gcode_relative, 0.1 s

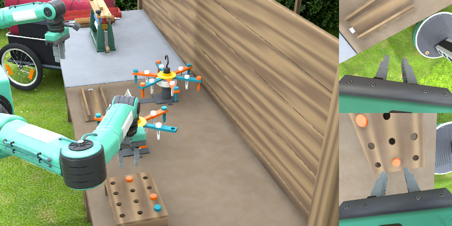R 450 -332 133, 2 1 -100, -97 24 -2, 38. L 437 342 256, 1 -1 -100, -77 -64 0, 28. Base. Camera -45 -1518 1038, 42 77 -49, 88 -47 1

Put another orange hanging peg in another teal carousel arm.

T1 G91 G1 X-0.6 Y-1.2 Z-16.7 A-0.1 B0.4 C0.3 S38.1
T2 G91 G1 X0.5 Y0.0 Z-0.2
